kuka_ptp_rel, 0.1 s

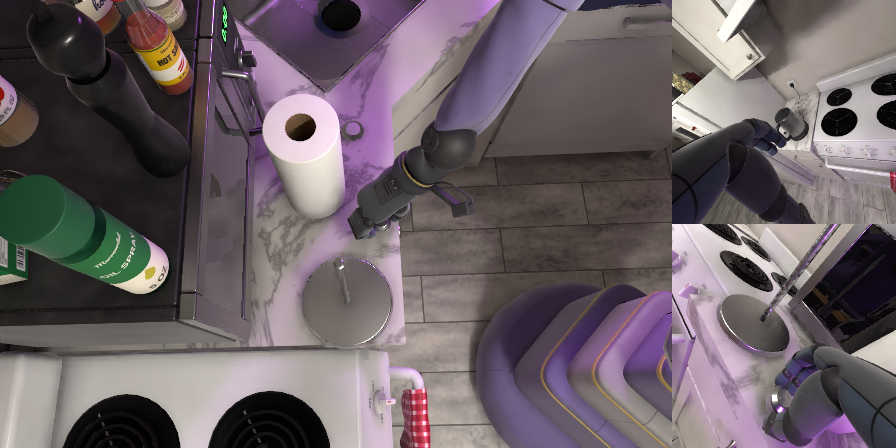R joints 100 105 -147 102 -165 21 -100, 256 -599 21, -2 -1 -100, 91 -41 -1, 31, tips 17 15 105, 26 62 106, 7 62 106. L joints 123 4 -82 85 84 -97 80, 436 -49 511, 0 0 -100, -100 0 0, 83, tips 17 11 104, 26 -92 107, 7 -92 107. Torso joints 519. Camera 458 -449 800, -18 -25 -95, -69 72 -5

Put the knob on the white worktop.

R: PTP_REL {A1 -0.01, A2 0.02, A3 0.02, A4 0.05, A5 -0.02, A6 0.04, A7 0.00}
R: GRIP(40.0)
R: SET_thumb({thumb_x -0.1, thumb_y 1.2, thumb_z -0.1})
L: PTP_REL {A1 0.00, A2 0.05, A3 0.01, A4 0.05, A5 0.00, A6 0.00, A7 0.01}
